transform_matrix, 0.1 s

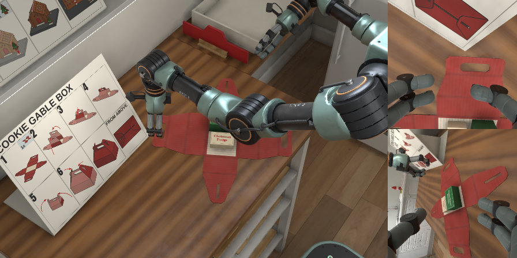R 569 -125 1040, 14 85 -50, 27 -52 -81, 69, tips 0 -44 146, 12 42 146, -12 42 146. L 635 263 966, 0 0 -100, 60 -80 0, 42, tips 0 30 129, 12 -29 130, -12 -29 131. Base. Camera -205 1026 2280, 44 -48 -76, -74 -67 0
right matrix: 0.954 0.266 0.137 0.569 0.022 -0.521 0.853 -0.125 0.298 -0.811 -0.503 1.040; gripper: 0.069; thumb: 0.000 -0.044 0.146; index: 0.012 0.042 0.146; middle: -0.012 0.042 0.146
left matrix: 0.799 0.602 -0.001 0.635 0.602 -0.799 0.002 0.263 0.000 -0.002 -1.000 0.966; gripper: 0.042; thumb: 0.000 0.030 0.129; index: 0.012 -0.029 0.130; middle: -0.012 -0.029 0.131
base: 0.000 0.000 0.000

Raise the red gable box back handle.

right matrix: 0.954 0.265 0.137 0.569 0.023 -0.522 0.853 -0.125 0.298 -0.811 -0.504 1.016; gripper: 0.070; index: 0.012 0.043 0.146; middle: -0.012 0.043 0.146
left matrix: 0.799 0.601 -0.001 0.635 0.601 -0.799 0.002 0.263 0.000 -0.002 -1.000 0.942; index: 0.012 -0.028 0.131; middle: -0.012 -0.029 0.130
